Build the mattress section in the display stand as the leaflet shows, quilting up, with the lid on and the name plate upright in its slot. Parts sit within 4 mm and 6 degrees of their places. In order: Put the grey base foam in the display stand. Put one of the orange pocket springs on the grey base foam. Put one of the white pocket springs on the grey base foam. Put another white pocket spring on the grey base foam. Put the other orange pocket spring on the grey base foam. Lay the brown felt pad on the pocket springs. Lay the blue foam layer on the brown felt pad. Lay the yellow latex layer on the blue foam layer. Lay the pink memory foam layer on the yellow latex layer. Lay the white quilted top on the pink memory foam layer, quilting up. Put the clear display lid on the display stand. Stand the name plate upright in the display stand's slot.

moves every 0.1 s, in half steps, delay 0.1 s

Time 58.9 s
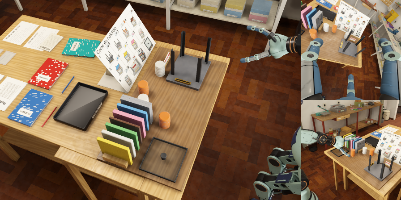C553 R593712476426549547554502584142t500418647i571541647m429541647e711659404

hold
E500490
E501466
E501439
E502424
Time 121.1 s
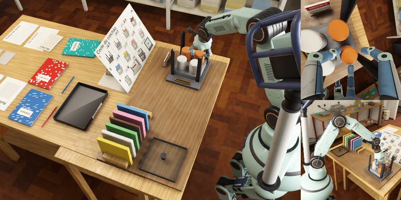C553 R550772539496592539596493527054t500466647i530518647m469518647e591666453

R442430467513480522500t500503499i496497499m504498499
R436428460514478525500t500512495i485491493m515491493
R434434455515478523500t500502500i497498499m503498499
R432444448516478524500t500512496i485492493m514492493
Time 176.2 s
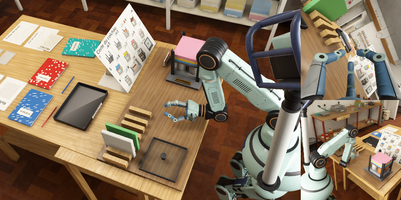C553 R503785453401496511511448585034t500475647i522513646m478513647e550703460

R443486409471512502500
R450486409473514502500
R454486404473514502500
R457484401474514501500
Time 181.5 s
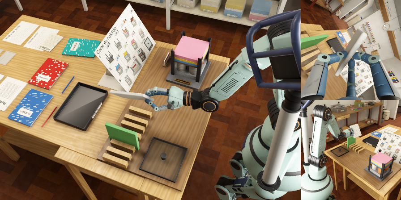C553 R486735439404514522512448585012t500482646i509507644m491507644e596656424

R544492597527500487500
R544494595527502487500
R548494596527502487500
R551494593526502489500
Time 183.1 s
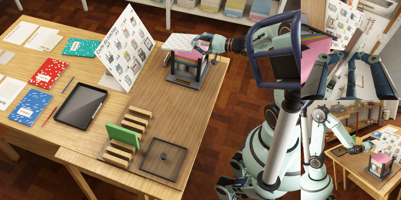C553 R542734513411522540487404523012t500482646i509507644m491507644e608654431

R573522561523504492500
R549536541515502495500
R521542517507502498500
R507530505503502499500
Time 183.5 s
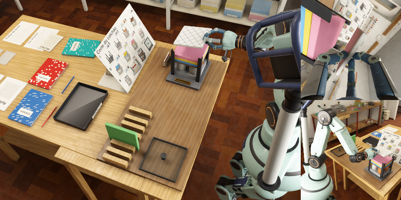C553 R555740524413520545482402509012t500482646i509507644m491507644e609657443

R502514501
hold
hold
hold
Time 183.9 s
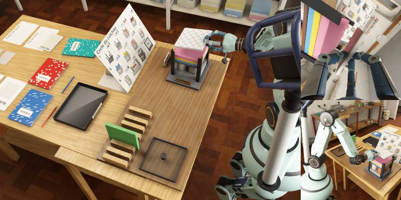C553 R556743524413520546482402509012t500482646i509507644m491507644e608659447

R499504502
R497508503501498498500
R496510505
R497512503501498498500
R499520502
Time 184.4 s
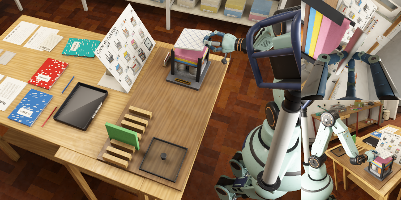C553 R555744525413521545481402508012t500482646i509507644m491507644e608659448

R499530502
R497540501502500507500
R498544499504500512500
R500536500505500510500
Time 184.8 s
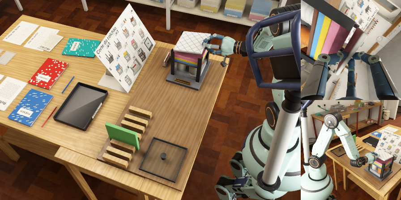C553 R555750525413519545482402508012t500482646i509507644m491507644e607662455

R502520501
hold
hold
R500500500
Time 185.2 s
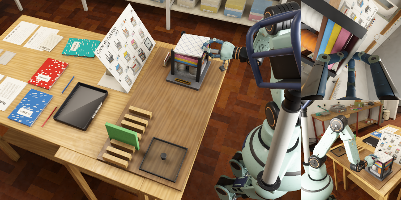C553 R555755525412514545487401506012t500482646i509507644m491507644e607667463

hold
Rt500504499i499498499
Rt500501500i499499500m501499500
Rt500499500i501501500m499501500
Rt500497500i503502500m497502500
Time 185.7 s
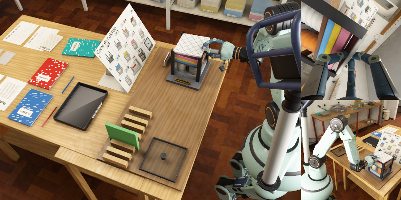C553 R555755525412514545487401506012t500482646i509507644m491507644e607666463

Rt500495500i505502500m495502500
Rt500494500i510504501m490504501
Rt500493500i509503502m491503502
Rt500493501
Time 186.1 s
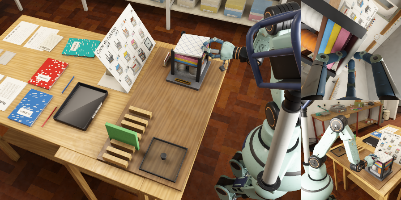C553 R555755525412514545487401506019t500479646i512509644m488509644e607666463

Rt500493501
R505502498i502501501m498501501
R510502495t500495502
R516508493
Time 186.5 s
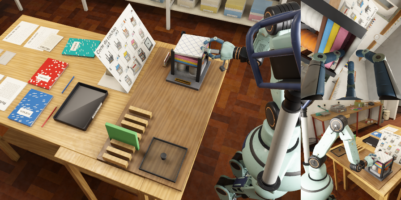C553 R555755525412514545487401506033t500473646i520512646m480512646e607666463

R521512491
R529510488t500498501
R532504485t500503500
R521500489t500505499
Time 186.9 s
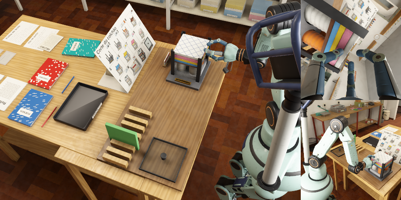C553 R559757524412515545487401506036t500470647i521512647m479512646e609667465

R508500497
hold
hold
R499488491491500496500t500499500i502501500m498501500
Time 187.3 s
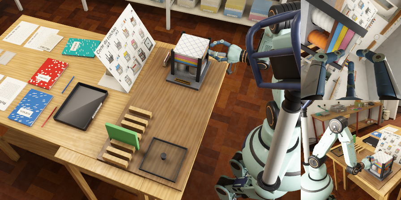C553 R563757522412515545487401506033t500475647i521512647m479512646e610667465

R498474478482500491500
R492464465474500485500
R485462456468500483500
R476466452467500480500
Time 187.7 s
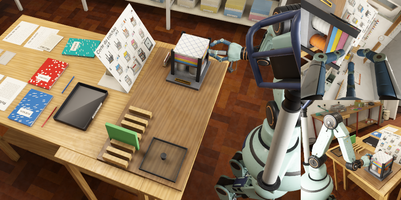C553 R562753517413525542481404518036t500474647i522513647m478513646e610660451

R469472449467502480500
R459480445466508482500
R448488441466512482500
R436500438467514485500
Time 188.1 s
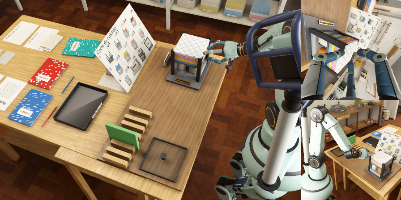C553 R557748508418544536470413538037t500474647i523513647m477513646e610654426

R427514435469518486500
R424524431473520487500
R426530426475520488500
R431536419477518489500
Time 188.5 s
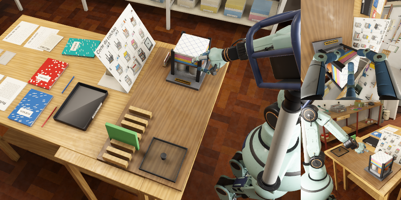C553 R540750492430563534467430563037t500474647i523513647m477513646e616653415

R439536416477518489500
R445538412477518489500
R450538409478518489500
R455536407478518489500
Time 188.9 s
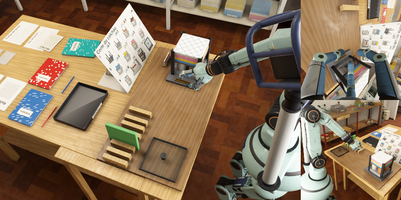C553 R528757476439573532472443577037t500474647i523513647m477513646e617653419

R457536401477518489500
R459536398473520487500
R460534398473520487500
R462532401473518487500
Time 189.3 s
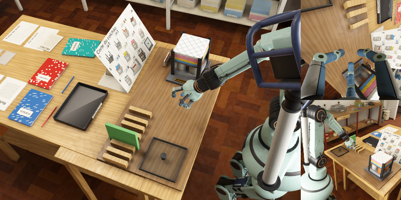C553 R518766452452584526482462591037t500474647i523513647m477513646e610653424

R462530399472518485500
R462526399472520485500
R460524400472520485500
R461524403472520485500
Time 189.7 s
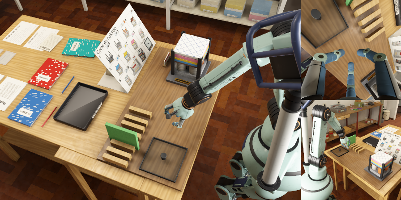C553 R511771433463592516491479597037t500474647i523513647m477513646e596656424

R460526400472520485500
R461530403474520485500
R465536413475516486500
R477544444482510491500
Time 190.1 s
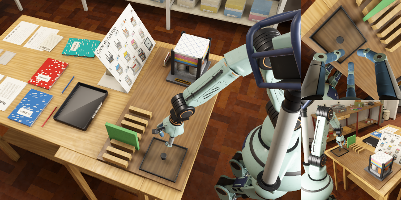C553 R503777410476597502506499600037t500474647i523513647m477513646e581661420

R487548473491506496500
R494532493
R498514499
R499502502
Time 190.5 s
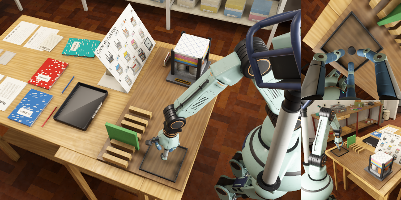C553 R499787399483598493513509599037t500474647i523513647m477513646e572666417

hold
hold
hold
R495516502
R490534503
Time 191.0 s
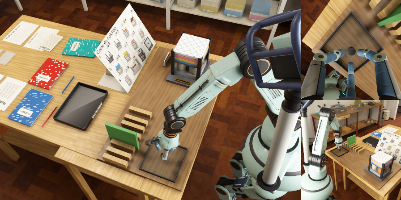C553 R499787399482598493513509599037t500474647i523513647m477513646e572666417

R493544502
R498544499
R500536500
R500522500
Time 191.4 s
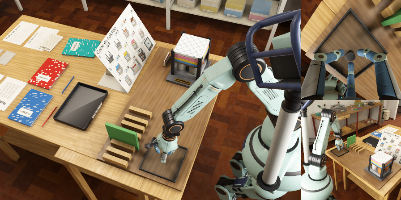C553 R498796399482598493513509599037t500474647i523513647m477513646e566670416

R502510501
hold
R500500500
hold
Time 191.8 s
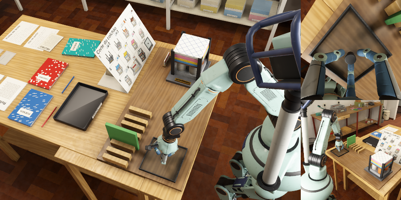C553 R498799399482598493513509599037t500474647i523513647m477513646e564671416

Rt500505500i496497500m504497500
hold
Rt500505500i496497500
Rt500505500i495497500m504498500
Rt500505500i495497500m504498500
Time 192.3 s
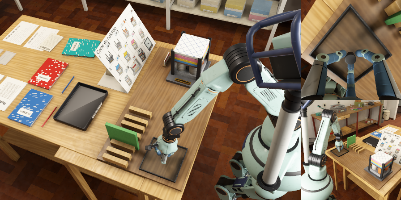C553 R498799399482598493513509599027t500479647i519511647m481511646e564671416

Rt500505500i495497500m504498500
Rt500501500i495497500m504498500
Rt500499500i497499500m500499500
Rt500507497i492495496m508495496
Rt500515493i484491490m516491491
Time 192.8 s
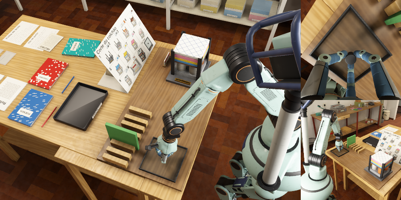C553 R498799399482598493513509599020t500481647i515508648m484509647e564671416

R500496500
R500470500t500512494
R502444505500502500500
R515430532499510497500t500512495m516490491
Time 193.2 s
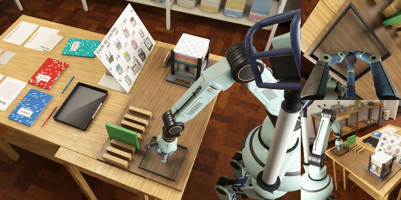C553 R498794399482598493513509599017t500484646i513508646m485509646e566670416

R526428560499520497500
R534434578501526498500t500513494i483490489m518489489
R537444586501530496500t500515492i481489487m520488487
R534450589501532496500t500516492i480488487m521488487
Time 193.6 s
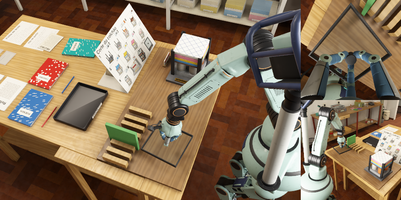C553 R504780413483598496528509595016t500484646i513508646m485509646e578663421

R529452589501532496500
R525450594503532497500
R523450595503532497500
R519450593503532497500
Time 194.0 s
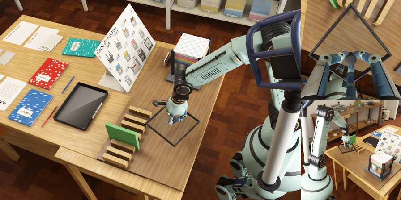C553 R510769433484599500550508586016t500485646i513508646m485509646e590658426

R517450593504532500500
R516450596504532500500
R518450597504532500500
R518452595504534500500
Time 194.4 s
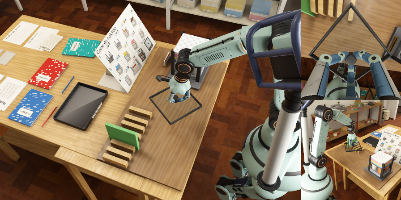C553 R514759453485599506569506572016t500485646i513508646m485509646e596656428

R519454593503534499500
R522456597503534499500
R524460598504532500500
R526464598504534500500
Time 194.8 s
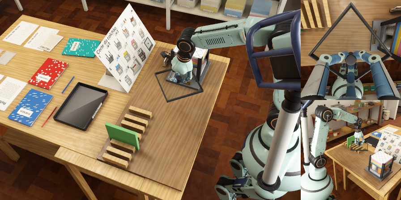C553 R519749474487599510585506552016t500485646i513508646m485509646e599656430

R528466599502534501500
R530472600502534501500
R531476600502534501500
R531480600502534501500
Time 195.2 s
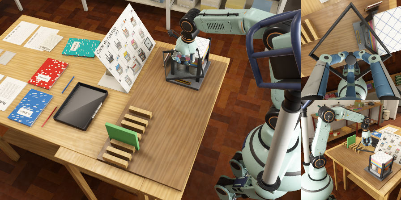C553 R525742496490598514595506529016t500485646i513508646m485509646e597657434

R533480601502534501500
R535484602501534503500
R535488602501534503500
R537498598501534503500
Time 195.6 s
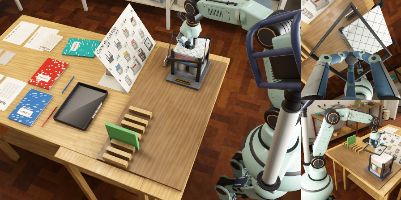C553 R532738515492598516599507507016t500485646i513508646m485509646e594660442

R537510592501532503500
R526528560501522503500
R512540524
R504530506502502501500
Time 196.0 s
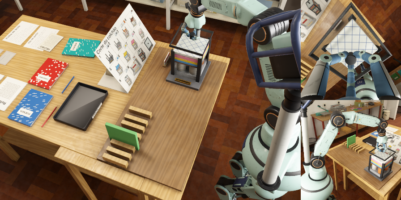C553 R539742534493598517598509485016t500485646i513508646m485509646e591665452

R500514500
Rt499515492m522488486
hold
hold
R499508502495500496500
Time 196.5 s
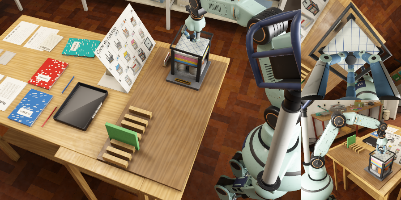C553 R539745535493598518598510484016t500485646i513508646m485509646e591665453

R498518506491502494500
R498520506493502495500
R499516502
R501512498
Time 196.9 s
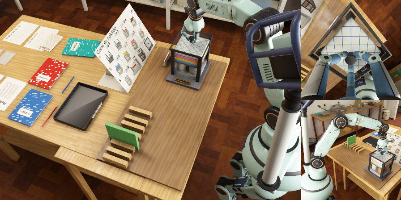C553 R539748535496599514598506483016t500485646i513508646m485509646e589668456

R501514498
R500512500
R500510500
R500506500
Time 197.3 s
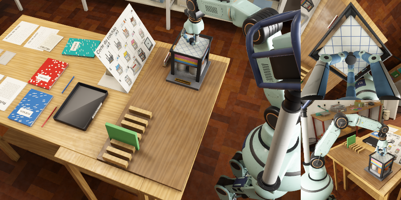C553 R539751535496599514598506483016t500485646i513508646m485509646e588668457

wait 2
Rt500507497i489494494m511493494
Rt500499500i499500500m501500500
Rt500498500i502501500m498501500
Rt500496500i503502500m497502500
Rt500492500i509505500m492504500
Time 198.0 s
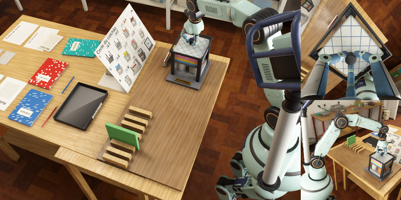C553 R539751535496599514598506483019t500483646i514508647m484510646e588668457

Rt500490500i509505500m491505500
Rt500494500i507504500
Ri503502500m493504501
R500494500
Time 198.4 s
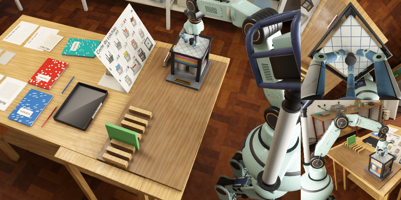C553 R539752535496599514598506483036t500474646i523513646m478513646e588668457

R500482500
R502466501m500500501
R502450501m503498500
R500456500m504498500
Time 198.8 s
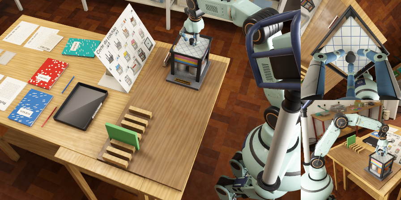C553 R539748535496599514598506483040t500474646i523514646m473516647e589668456

R498476499
hold
hold
hold
